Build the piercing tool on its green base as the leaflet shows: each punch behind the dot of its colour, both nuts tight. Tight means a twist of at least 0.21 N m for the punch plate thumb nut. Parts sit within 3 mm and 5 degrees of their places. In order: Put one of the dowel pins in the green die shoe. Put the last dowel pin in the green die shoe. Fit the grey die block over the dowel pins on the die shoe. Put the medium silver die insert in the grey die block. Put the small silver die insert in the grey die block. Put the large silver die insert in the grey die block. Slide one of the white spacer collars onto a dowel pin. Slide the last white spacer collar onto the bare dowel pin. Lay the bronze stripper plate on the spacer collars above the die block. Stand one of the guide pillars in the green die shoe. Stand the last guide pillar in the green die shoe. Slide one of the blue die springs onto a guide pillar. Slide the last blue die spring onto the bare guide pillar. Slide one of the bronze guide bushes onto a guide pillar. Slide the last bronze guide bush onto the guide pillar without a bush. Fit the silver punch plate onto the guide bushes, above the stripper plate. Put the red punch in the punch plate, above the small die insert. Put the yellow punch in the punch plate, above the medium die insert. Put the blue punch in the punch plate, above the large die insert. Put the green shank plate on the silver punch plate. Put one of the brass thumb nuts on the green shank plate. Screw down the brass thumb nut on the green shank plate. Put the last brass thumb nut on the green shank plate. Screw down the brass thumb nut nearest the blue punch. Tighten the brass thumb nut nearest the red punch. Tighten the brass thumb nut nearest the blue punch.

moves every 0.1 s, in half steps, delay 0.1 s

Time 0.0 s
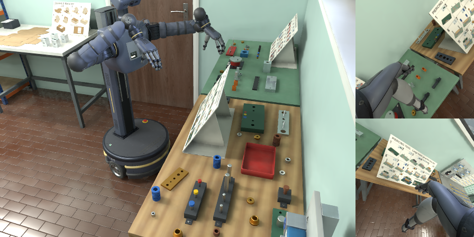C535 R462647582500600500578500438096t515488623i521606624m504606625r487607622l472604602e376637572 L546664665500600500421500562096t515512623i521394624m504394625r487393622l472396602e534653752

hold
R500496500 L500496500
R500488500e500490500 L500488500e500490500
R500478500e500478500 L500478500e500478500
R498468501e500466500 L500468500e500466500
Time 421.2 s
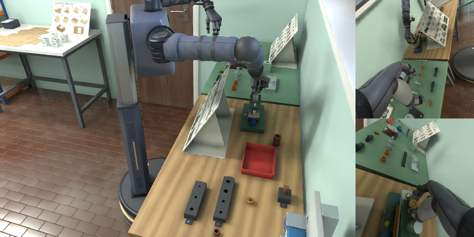C535 R594686573500600499558501582026t515526624i524567625m506567625r490541562l478540556e556596489 L547646691500600500455500589057t515489624i524418625m506417626r490460566l479460559e462604719

hold
hold
Rt500502500i500496500m500495500r500500504l500499503
R500500500t501501500
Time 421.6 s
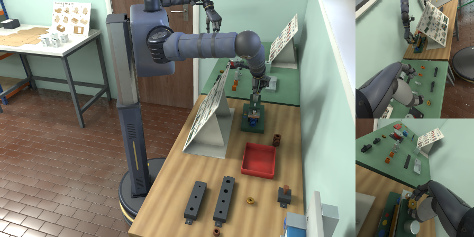C535 R594686573500600500553500585027t514525625i524567625m506567625r490540562l478540556e556592492 L547646691500600500455500589057t515489624i524418625m506417626r490460566l479460559e462604719

Ri500496500m500495500
Rt501506499i500500499m500500499
Rt501511498i499498499m500499499r500500498l501501499
Rt501515496i499496499m500497498r500500497l501501497
R498500501498510501500i499495499m500496498
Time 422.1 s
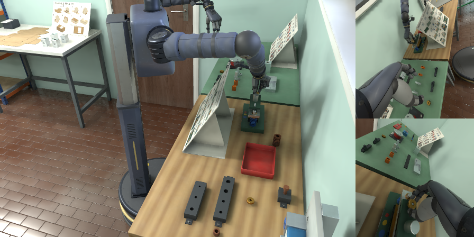C535 R594686573500600500553500585023t515526625i524564625m506563625r490540566l478539559e556592491 L547646691500600500455500589057t515489624i524418625m506417626r490460566l479460559e462604719

R499502503498534501500t501515496i499494498m499495498r500500497l501500497
R501500502500552500500t502515496i499493498m499493498r500500497
R502500499502560499500t504516496l500500498
R502500499500574500500m500494498r500500497l500500498
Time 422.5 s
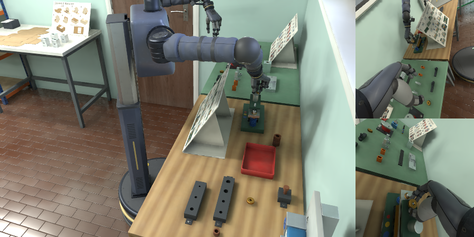C535 R594686573499600499570501571021t513528624i523563625m506563624r490540562l479540555e556599489 L547646691500600500455500589057t515489624i524418625m506417626r490460566l479460559e462604719

R503500501499594498500l500500498e516540535 Le500498500
R503500501499606498500
R503498501499608498500i499493498r500501498l500501498e527528577
R503500501498610501500
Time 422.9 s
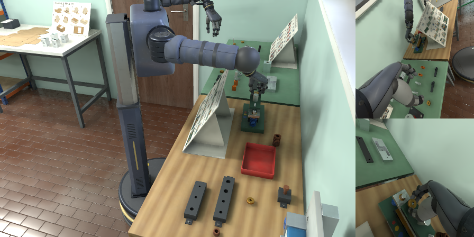C535 R594686573499600500597501523020t514528624i524564625m506562624r490540559l479540553e559608494 L547646691500600500455500589057t515489624i524418625m506417626r490460566l479460559e462604719

R503500501498610501500
R503500501497608499500r500501498l500501499e514534588
R503500501497608499500t504515496i499494498m500496498r500501499
R501498502498576501500t502507498i499497499m500498499
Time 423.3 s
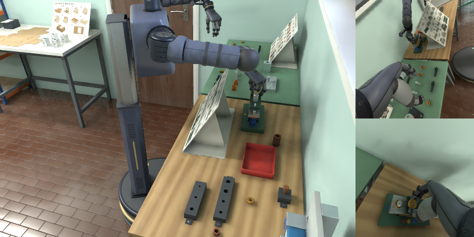C535 R594686572500600501577501436020t513528624i524563625m506562624r490541557l478541551e563615512 L547646691500600500455500589057t515489624i524418625m506417626r490460566l479460559e462604719

R500498500498532501500t500499500i500501500m500499500r500499501l500499501
Rt500498500i500501500m500501500
R502500499500502500500t501498500i500502500m500502500
Ri500502500
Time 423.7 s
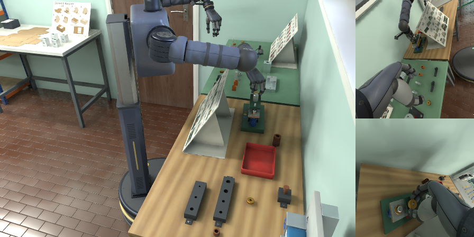C535 R594686572500600500551500414024t512525624i524564625m506563625r490541557l478541552e563619519 L547646691500600500455500589057t515489624i524418625m506417626r490460566l479460559e462604719

R500500500500498500500
R500500500500468500500e501480479
R502500499500424500500
R501498497500398500500
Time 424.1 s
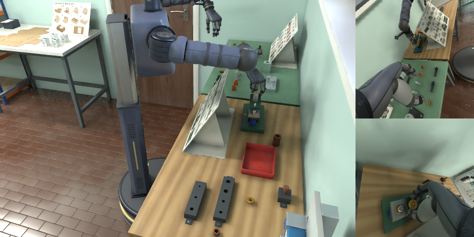C535 R594686573500600500559500419026t513525624i524566625m506566625r490541558l478540552e563617518 L548646691500600500455500589057t515489624i524418625m506417626r490460566l479460559e462604719

R499498498500392500500e488464418
R499500498500392500500t500501500
R500500500503392501500e476466413
R498500501503392501500 Le500500500
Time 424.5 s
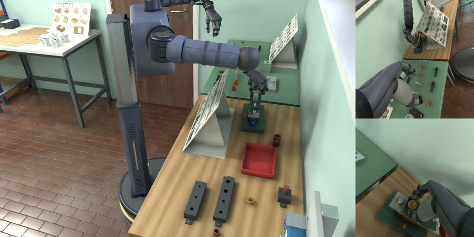C535 R594686573500600499599500485027t514524624i524566625m506566625r490541558l478540552e561610501 L547646691500600500455500589057t515489624i524418625m506417626r490460566l479460559e462604719

R500498500502392499500t500502500
R500498500502406499500
R500500500503428501500
R501500502503438501500e500454506
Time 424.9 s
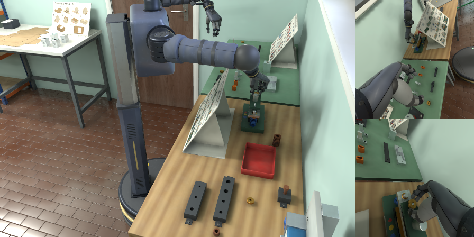C535 R594686573500600499581501559026t514525624i524566625m506566625r490541558l478540552e556603488 L547646691500600500455500589057t515489624i524418625m506417626r490460566l479460559e462604719

R501500502502446499500t499500500
R503496501502468499500
R502496499
R501500497500498500500
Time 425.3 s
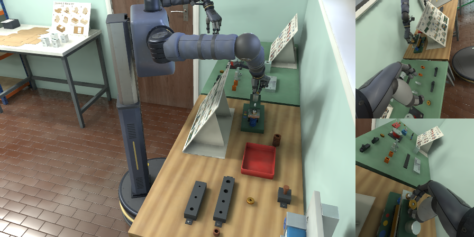C535 R594686573500600500554500584027t513524625i524566625m506566625r490541558l478540552e556594491 L547646691500600500455500589057t515489624i524418625m506417626r490460566l479460559e462604719

Rt502502500i500497501m501497501r500500509l501499508
Rm501496501
Rt502501500i500496500
Rt501506499i500499499m500499499r500500501l500500501
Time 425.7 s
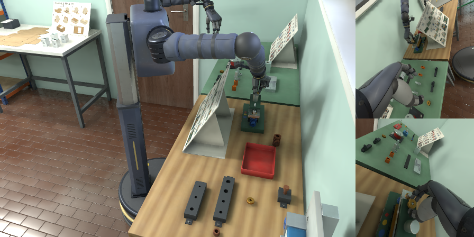C535 R594686573500600500553500585024t514525625i524565626m507563626r490540564l479539558e556593491 L547646691500600500455500589057t515489624i524418625m506417626r490460566l479460559e462604719

Rt501513497i499497498m499497497r500500497l500500498
Rt502520495i499494498m499495497l501500497
R498498501500504500500r500500497
R499500503500524500500i499492498m500494498r500500497l501501497
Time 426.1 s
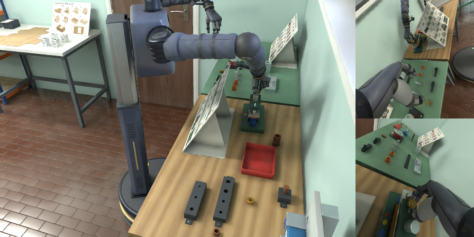C535 R594686573500600500553500585021t514527624i523564625m506562624r490540564l479539558e556594491 L547646691500600500455500589057t515489624i524418625m506417626r490460566l479460559e462604719

R501500502500546500500m500493497
R503498501500558500500r500500497l500500498
R503500501500568500500t504517495r500500497l500500498
R502500499499586498500
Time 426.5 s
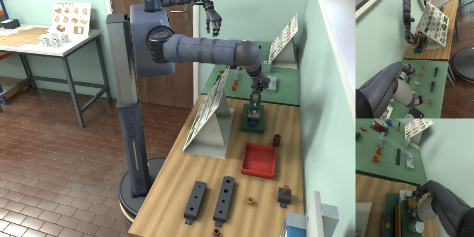C535 R594686573499600500575501566020t513528624i524563625m506562625r490540561l479540555e556601488 L547646691500600500455500589057t515489624i524418625m506417626r490460566l479460559e462604719

R503498501499602498500r500501497l500501498e521538552
R503498501499610498500 Le500498500
R503498501499610498500e527528582
R502498499497610499500t505517495m500494498r499501499l500501499
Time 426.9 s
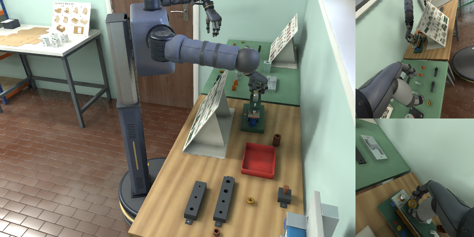C535 R594686573499600501600501500020t513528624i524563625m506562624r491541557l479541552e559610497 L547646691500600500455500589057t515489624i524418625m506417626r490460566l479460559e462603719

R502498499497610499500e517532589
R502498499498610501500
R502498499498592501500r500501499e504530570
R502498499497550499500
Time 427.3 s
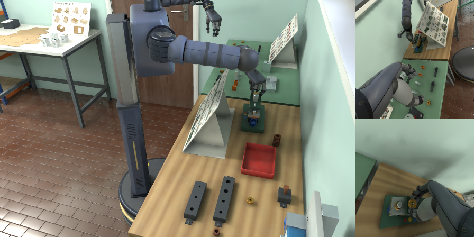C535 R594686573499600501568501427020t513528624i524563625m506563625r490542557l478542552e563617514 L547646691500600500455500589057t515489624i524418625m506417626r490460566l479460559e462604719

R502498499
hold
hold
Rt503510498i499496499m500496499
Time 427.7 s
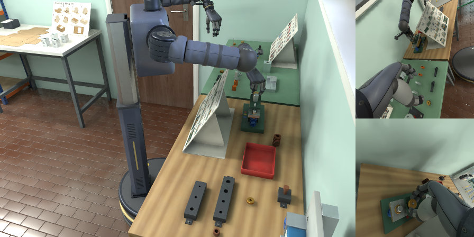C535 R594686573500600500551500414020t513528624i524563625m506563625r490543556l478542551e563619519 L547646691500600500455500589057t515489624i524418625m506417626r490460566l479460559e462604719

Rt500502500i500499500m500499500
Rt500499500i500501500m500501500
Rt500498500i500503500m500503500
Rt501498500i500503500
Rm500502500
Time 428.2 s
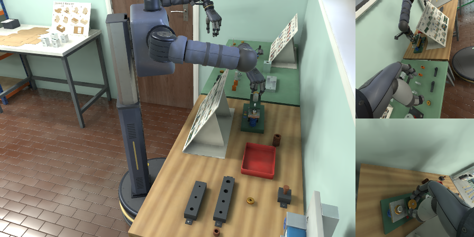C535 R594686573500600500551500414024t512525624i524565625m506564625r490543556l478542551e563619519 L547646691500600500455500589057t515489624i524418625m506417626r490460566l479460559e462604719

hold
hold
R500500500500484500500
R500500500501442502500
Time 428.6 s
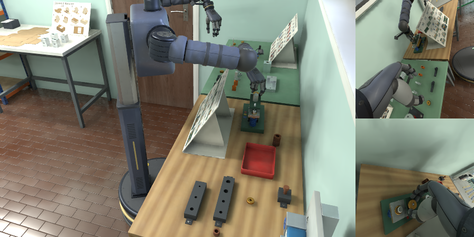C535 R594686573500600500552500415027t513524625i524567625m506566625r490543556l478542551e563619519 L547646691500600500455500589057t515489624i524418625m506417626r490460566l479460559e462604719

R499500498501406502500t501501500m500501500r500499502l500499502e497464434
R499500498502394499500i500501500r500500503
R499500498502392499500r500500503e484464413
R500500500500392500500t500502500r500500502l500500502
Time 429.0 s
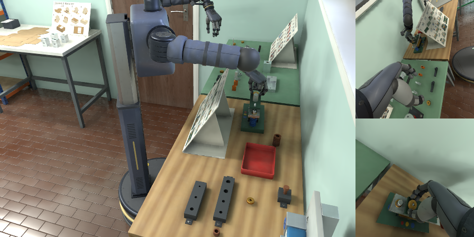C535 R594686573500600500591500458028t514524625i524567625m506567625r490542558l478541553e562613507 L547646691500600500455500589057t515489624i524418625m506417626r490460566l479460559e462604719

R500498500500392500500t500502499r500500502e473470418
R500498500503392501500t500502499r500499501
R500500500503400501500t500503499r500499501e477464451 Le502498499
R500500500502420499500r500499501l501499501
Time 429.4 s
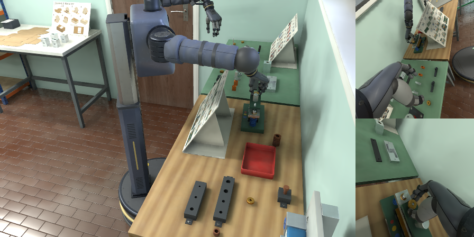C535 R594686573499600499589501546027t515525624i524568625m506567625r490542560l478541555e557606490 L547646691500600500455500589057t515489624i524418625m506417626r490460566l479460559e462604719

R500498500502436499500
R498500501503442501500e504440520
R503498501503456501500
R506496500t499500500
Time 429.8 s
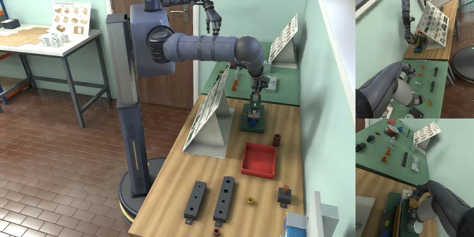C535 R593686573500600499557501582026t515526624i524568625m506567625r490541561l479540556e556596489 L547646691500600500455500589057t515489624i524418625m506417626r490460566l479460559e462604719

R504498499500496500500
hold
R500500500t501500500i500495500m500495500r500499505l500499504
Rt501499500
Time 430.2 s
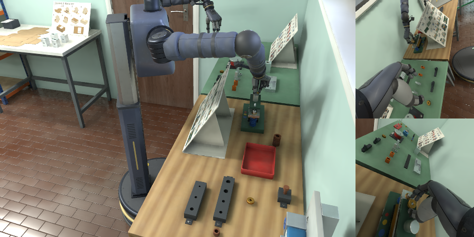C535 R594686573500600500553500585027t514525624i524568625m506567625r490541561l479540556e557592492 L547646691500600500455500589057t515489624i524418625m506417626r490460566l479460559e462604719

Ri500495500m500495500
Rt501505499i499499499m500500499
Rt501512498i499497498m500498498r500500498l501501498
Rt502518496i499494498m500495497r500500497
